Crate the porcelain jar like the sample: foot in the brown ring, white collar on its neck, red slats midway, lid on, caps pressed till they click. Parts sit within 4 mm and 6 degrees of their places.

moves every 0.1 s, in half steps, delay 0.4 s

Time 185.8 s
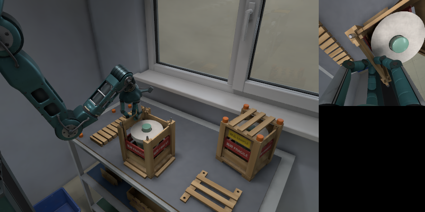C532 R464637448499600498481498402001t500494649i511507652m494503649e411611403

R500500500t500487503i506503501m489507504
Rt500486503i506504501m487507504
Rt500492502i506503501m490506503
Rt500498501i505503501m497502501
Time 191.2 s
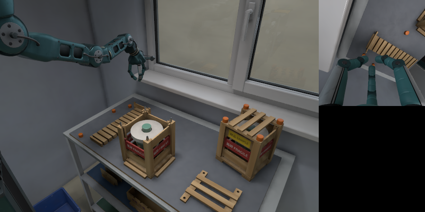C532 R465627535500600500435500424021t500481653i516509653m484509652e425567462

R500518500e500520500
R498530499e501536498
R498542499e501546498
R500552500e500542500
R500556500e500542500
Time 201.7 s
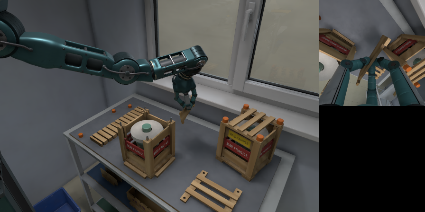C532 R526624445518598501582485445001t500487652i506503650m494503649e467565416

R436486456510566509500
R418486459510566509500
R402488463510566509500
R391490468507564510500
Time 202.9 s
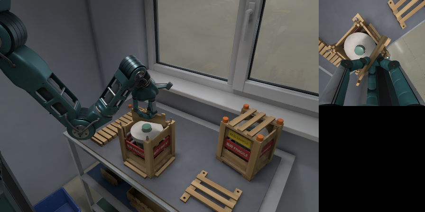C532 R480617421501600505461505408001t500487652i506503650m494503649e428606397

R492502500
hold
R502500501500500500500
hold
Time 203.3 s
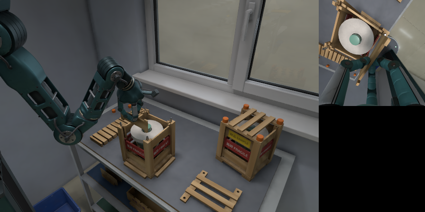C532 R467617419496600506436502423001t500487652i506503650m494503649e417610396

R500502500
R499514498
R499526498
R499532498
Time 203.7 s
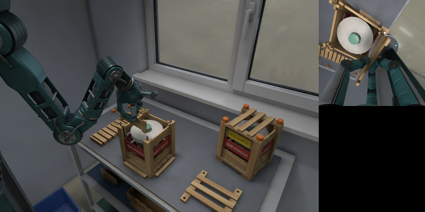C532 R467617419496600506436501424001t500487652i506503650m494503649e416611396

R500530500
R499526502
R497520503
R498518501495502494500
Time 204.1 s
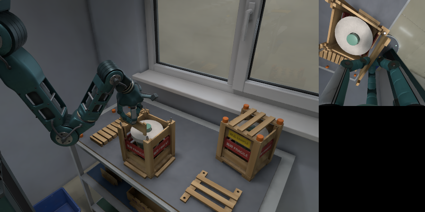C532 R466622419495600506436501424001t500487652i506503650m494503649e412612395

R500518500490502491500
R499524502492500491500
R498534501
R498550499498500499500
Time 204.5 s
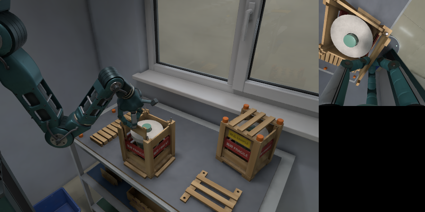C532 R466626419496600505435501424001t500487652i506503650m494503649e409612395

R498558499
R498548501
R498532501t500518490i483490487m516491488
R500514500500500500500t500506497i494496496m506497496
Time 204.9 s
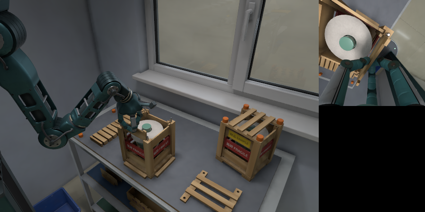C532 R466632419500600501435501424001t500487652i506503650m494503649e403613395

R500504500t500499500i501500500m499500500
Rt500499500
Rt500499500i501501500m499501500
Rt500498500i502501500m498501500
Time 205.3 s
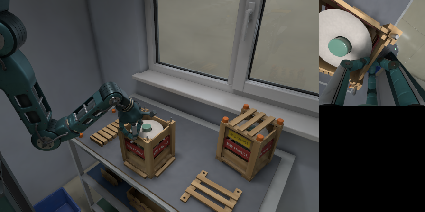C532 R466641419500600500435500424001t500487652i506503650m494503649e397614394

Rt500495499i507504500m494503500
Rt500494500i509505501m491505502
Rt500495500i508505502
Rt500499500m495503502
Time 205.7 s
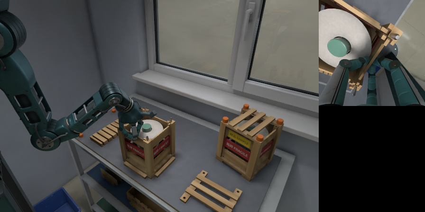C532 R466641419500600500435500424007t500484653i508505650m492505650e397614394

hold
hold
hold
Rt500501501
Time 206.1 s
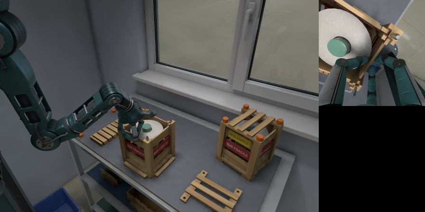C532 R466641419500600500435500424022t500479652i516509651m484509651e397614394

hold
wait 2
R501472498t500497500i503501501m497502501
R506442495t500490500i507504501m492504501
R531422480t500486499i512507500m488507500
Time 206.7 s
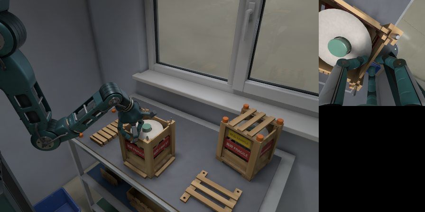C532 R466641419500600500435500424023t500480653i517510652m483510652e397614394

R559420463498502499500t500484500i515509500m485509500
R588432449t500483500i516509500m484509500
R604452443t500483500i516509500m484509500
R615472442t500483500i516509500m484509500
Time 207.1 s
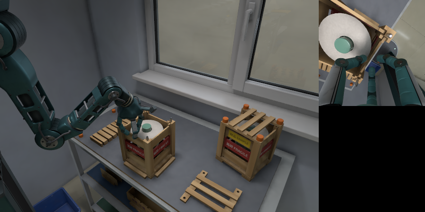C532 R467633418500600500435500424034t500474653i521512653m479512653e400614394

R617484443
R618494445500498500500
R618498445
R620504446
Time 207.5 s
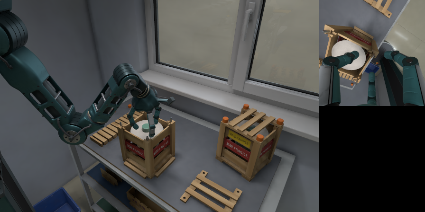C532 R485621408500600500435500424076t500453653i539523653m460523653e422609394

R622508446
R617512449
R610514453
R593520459
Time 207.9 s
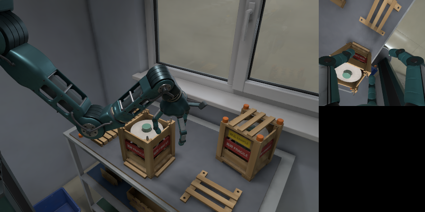C532 R513620395499600500435499424095t500444653i548528653m452528653e446595387

R575524466499498496500
R553526476
R536524485
R518516495
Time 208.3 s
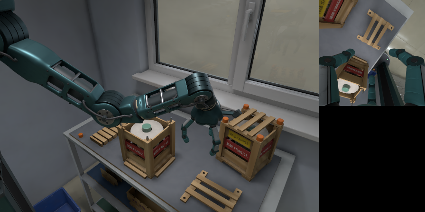C532 R533622386498600500435499424095t500444653i548528653m452528653e458583383

hold
hold
R500502500500500500500
hold
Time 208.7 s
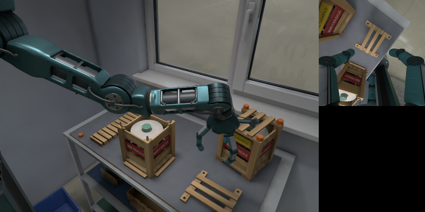C532 R543627381499600500436500423095t500444653i548528653m452528653e467569380

hold
hold
R499506502
R499516502e500518500
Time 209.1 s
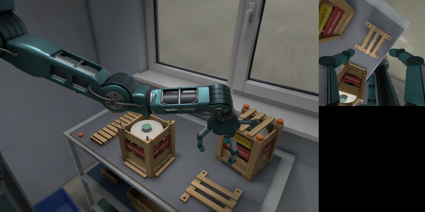C532 R544627381500600500436500423095t500444653i548528653m452528653e467568379

R499528502e500534500
R500538500e500546500
R500546500e500546500
R500558500e500544500
R500556500e500542500
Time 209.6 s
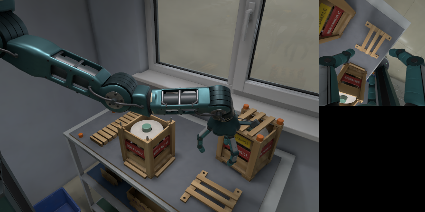C532 R544629382500600500436500423095t500444653i548528653m452528653e468568379

R500548500e500542500
R500538500e500544500
R500540500e500546500
R500546500e500546500
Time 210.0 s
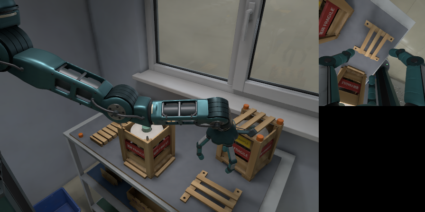C532 R544638382500600500436500423095t500444653i548528653m452528653e468578379

R500546500e500546500
R500546500e500546500
R500546500e500546500
R500546500e500546500
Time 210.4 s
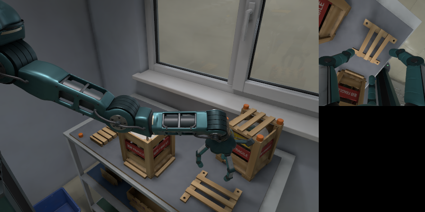C532 R544648382500600500436500423095t500444653i548528653m452528653e468587379

R500544500e500546500
R500544500e500546500
R500546500e500546500
R500546500e500546500
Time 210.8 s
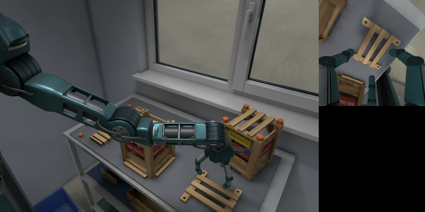C532 R544658381500600500436500423095t500444653i548528653m452528653e468596379

R500542500e498548499
R500532500e498548499
R500522500e498532499
hold
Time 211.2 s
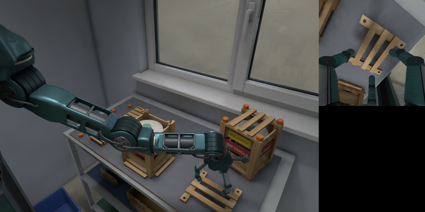C532 R544667381500600500436500423095t500444653i548528653m452528653e468606379

hold
hold
hold
R498516501
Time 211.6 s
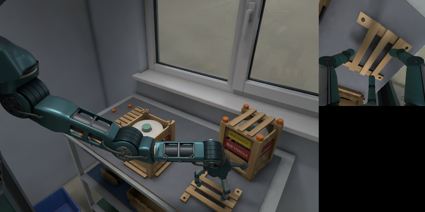C532 R544674381500600500436500423095t500444653i548528653m452528653e468615379

R498530501
R498538501
R499534502
R498530501
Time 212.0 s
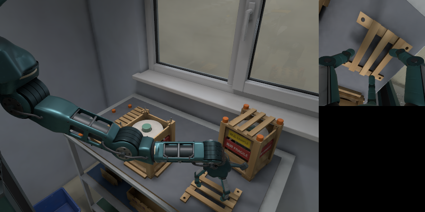C532 R544674381500600500436500423095t500444653i548528653m452528653e468615379

R498524499t500502500i498499500m502499500
R500516500t500508500i493496500m507496500
R500508500t500512500i490494500m510494500
Rt500499500i490494500m510494500
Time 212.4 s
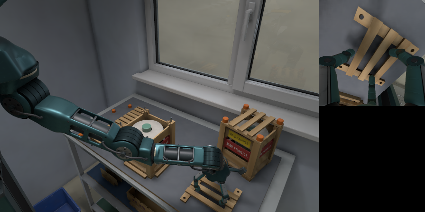C532 R543682382500600500436500423095t500444653i548528653m452528653e468614380

R500502500t500506499i492495499m508496499
Rt500522496i476486494m523487494
Rt500538489i465479485m535479485
Rt500541487i463478483m537478483
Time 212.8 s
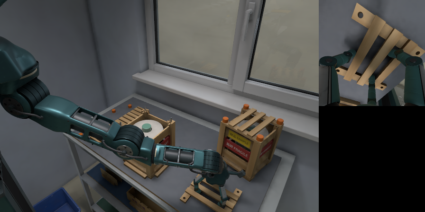C532 R543684382500600500436500423086t500448653i544526653m456525653e469613379

Rt500543487i470481486m531481486
Rt500543489i478485490m522485490
Ri483485492m517486492
Ri483484492m516485492
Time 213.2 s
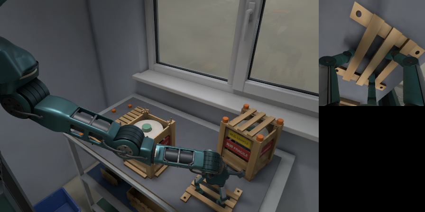C532 R543685382500600500436500423069t500445652i532518651m468518650e469613379

Ri484483491m516483492
Ri484481491m515482492
R500494500i485480491m515481491e496498501
R500484500i486479491m514480491e498490501
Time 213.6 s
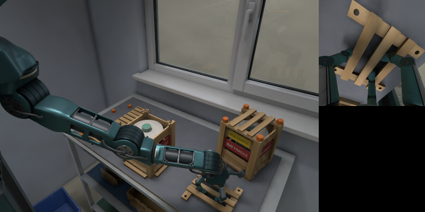C532 R543685382500600500436500423064t500442652i528516649m473516649e469613379

R500470500i486479491m513479492e498476501
R500458500i487479491m512479492e498468501
R498452499i488478492m511479492e496470501
R498456499i489478492m511478492e496468501
R500460500i490477492m510478492e498464501
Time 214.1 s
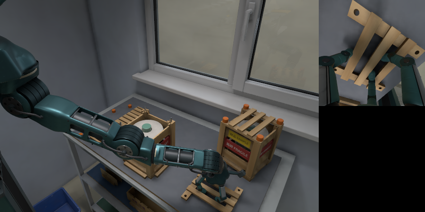C532 R543683382500600500436500423064t500442652i528516650m473516649e468613379

R500462500i491477492m509477493e499464502
R500462500i491476492m508477493e499464502
R499464502i492476493m507477493e498464501
R499464502i493476493m507476493e499464502
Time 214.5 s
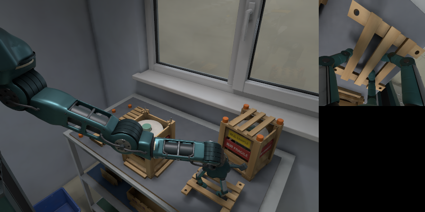C532 R543674382500600500436500423064t500442652i528516650m473516649e468606379

R500466500i493476493m507476493e500462500
R500464500i493476493m507476493e500464500
R500466500i493476493m507476493e498464499
R500464500i493476493m507476493e498464501
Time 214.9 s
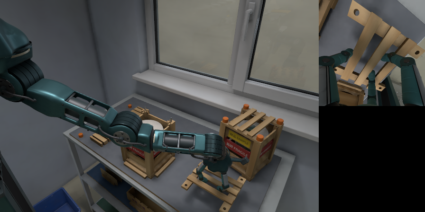C532 R543667382500600500436500423065t500442652i528516649m472516649e468599379

R500464500i493476493m507476493e498464499
R500464500i493476493m507476493e498466499
R498466499i493476493m507476493e498466499
R500462500i493476493m507476493e498464501
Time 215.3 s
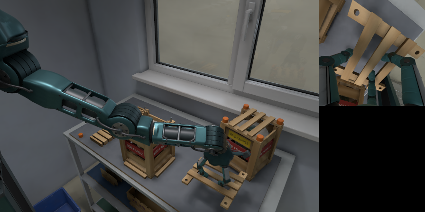C532 R544659382500600500436500423065t500442652i528516650m472516649e468591379

R500464500i493476493m507476493e500464500
R500466500i493476493m506476493e500464500
R500468500i493476493m506476493e498464499
R500464500i493476493m506476493e498466501
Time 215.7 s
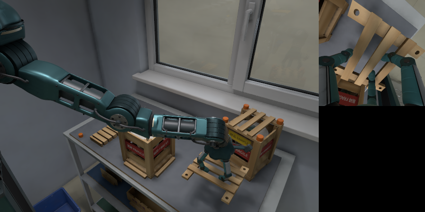C532 R543652382500600500436500423065t500442652i528516649m472516649e468584379

R500462500i493476493m506476494e498466501
R498466501i493476493m506476494e498466501
R500470500i493476493m506476494e500458500
R500480500i493476493m506476494e502460501
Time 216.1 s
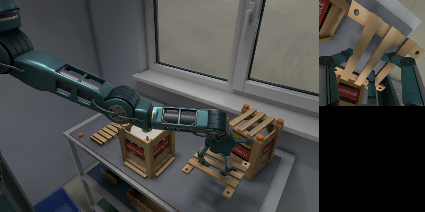C532 R544645382500600500436500423065t500442652i528516649m472516649e468577379

R500490500i493476493m506476494e500474500
Ri493476493m506476494
Ri493476493m506476494
Ri493476493m506476494
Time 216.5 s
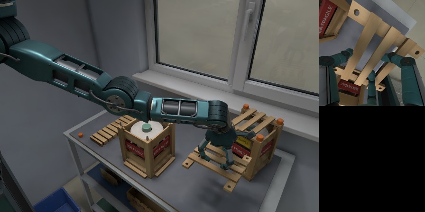C532 R543638382500600500436500423065t500442652i528516649m472516649e468569379

Ri493476493m506476494
R498496499498496499500i493476493m506477494
R494490500497474497500t500543488i493476493m506477494
R487486502495450496500i493476493m506477494
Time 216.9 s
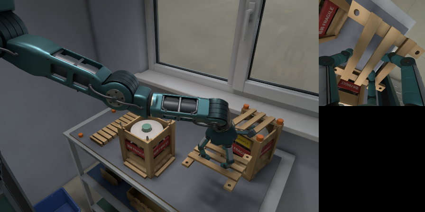C532 R543637382500600500436500423065t500442652i528516649m472516649e468566379

R483486501493438496500i493476493m506477494
R479490500492434498500i493476493m506477494
R477492500494434498500t500543489i493476493m506477494
R477492500495434496500i493476493m506477494
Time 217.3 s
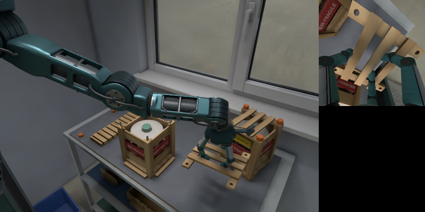C532 R543636382501600498445499416065t500442652i528516649m472516649e468566379

R475496499495434496500i493476494m506477494
R475500499494436498500i493476494m506477494
R477498500494436498500i493476494m506477494
R477500500492434498500i493476493m506477494
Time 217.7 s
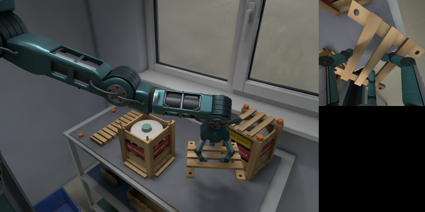C532 R538634381507600495495495400065t500443652i528516649m472516649e470562379

R480502498492434498500i493476493m506477494
R482502499492434498500i493476493m506477494
R484502497492434498500i493476493m506477494
R484504497492434498500i493476493m506477494
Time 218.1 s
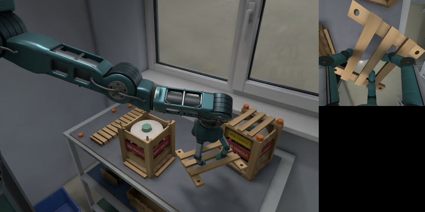C532 R534635381511599495536491407065t500443652i528516649m472516649e471560379

R488504499492436498500i493476493m506477494
R490506497492436498500i493476493m506477494
R493504496492434498500i493476494m506477495
R493502496492434500500i493476494m506477495
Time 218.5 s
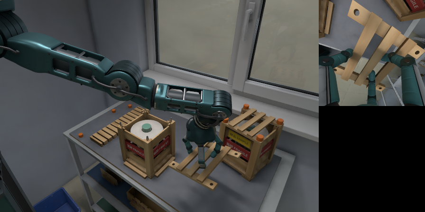C532 R531635380516599495574485435065t500443652i528516649m472516649e472559381

R494502498493436502500i493476494m506477495
R494500498493436504500i493476494m506477494
R495496496493434504500i493476494m506477494
R495496496494434505500i493476494m506477494
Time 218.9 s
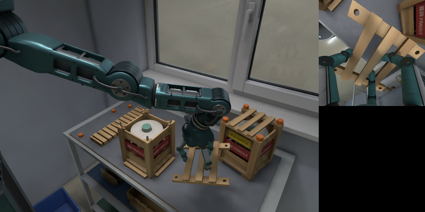C532 R529636380519598499595481476065t500443652i528516649m472516649e471561383

R494494498494434507500i493476494m506477494
R494490498494436507500i493476494m506477494
R494488500493436508500i493476494m506477494
R494486500495434509500i493476494m506477494
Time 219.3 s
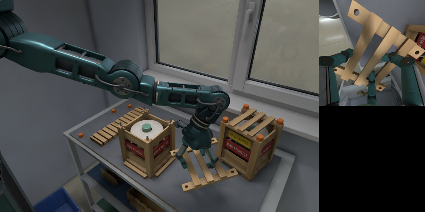C532 R528637379516599502596484523065t500443652i528516649m472516649e472561386

R491484502495434509500i493476494m506477494
R485480502496434507500i493476494m506477494
R480474505496434505500i493476494m506477494
R473468507496434505500i493476494m506477494
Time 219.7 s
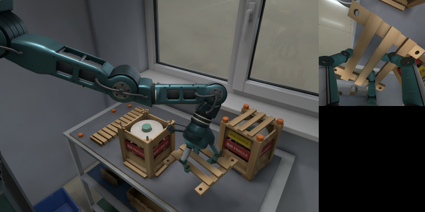C532 R527634379508600505571491569065t500443652i528516649m472516649e469567390

R464462508496434505500i493476493m506477494
R460458509497434503500i493476493m506477494
R454456509498434501500i493477494m506477494
R451452511498434499500i493477494m506477494
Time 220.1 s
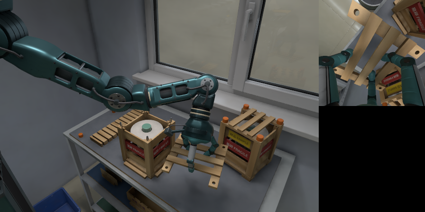C532 R523630379502600505538495593065t500443652i528516649m472516649e464576393

R449452512497434497500i493477494m506477494
R455456510495440496500i493477494m505477494
R471472506496464499500i493477494m505477494
Ri493477494m505477494
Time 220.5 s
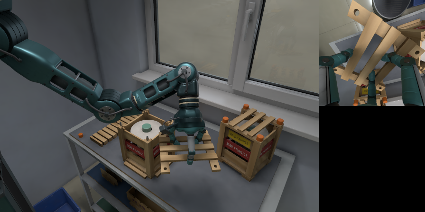C532 R515621381499600502491498600065t500443652i528516649m472516649e454588395

Rt500543488i493477494m505477494
Ri493477494m505477494
Ri493477494m505477494
Ri493477494m505477495
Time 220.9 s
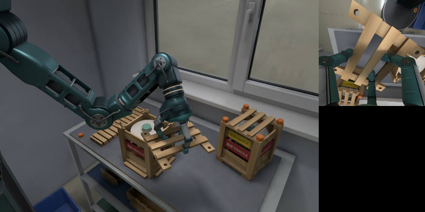C532 R507614383501600499458501591065t500443652i528516649m472516649e446595396

Ri493477494m505477495 B500500504
Ri493477494m505477495 B500500514
Ri493477494m505477495 B500500530
R501500502500498500500i493477494m505477495 B500500545
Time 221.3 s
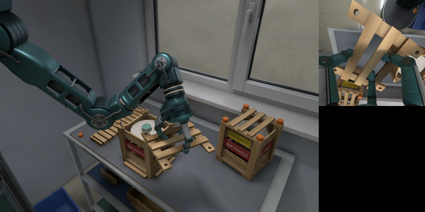C532 R507614382500600500459500591065t500443651i528516649m472516649e446595396

Ri493477494m505477495 B500500557
Ri493477494m505477495 B500500566
R497498503i493477494m505477495 B500500573
Ri493477494m505477495 B500500576
